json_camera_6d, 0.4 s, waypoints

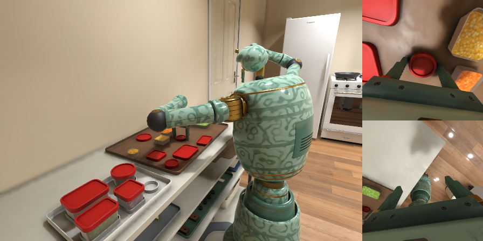R 505 -293 1427, 4 94 33, 97 -11 19, 110. L -1 99 1147, 5 94 33, -85 -14 51, 77. Base. Camera 484, -5 -94 -33
{"right": {"position": [0.505, -0.293, 1.427], "rotation": [-0.219, -0.317, 0.923, 0.975, -0.111, 0.194], "gripper": 0.110}, "left": {"position": [-0.001, 0.099, 1.147], "rotation": [-0.527, 0.304, -0.794, -0.849, -0.136, 0.511], "gripper": 0.077}, "base": [0.000, 0.000, 0.000]}

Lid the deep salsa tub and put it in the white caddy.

{"right": {"position": [0.505, -0.293, 1.427], "rotation": [-0.219, -0.317, 0.923, 0.975, -0.111, 0.194], "gripper": 0.110}, "left": {"position": [0.000, 0.098, 1.147], "rotation": [-0.527, 0.305, -0.793, -0.848, -0.137, 0.511], "gripper": 0.037}, "base": [0.000, 0.000, 0.000]}
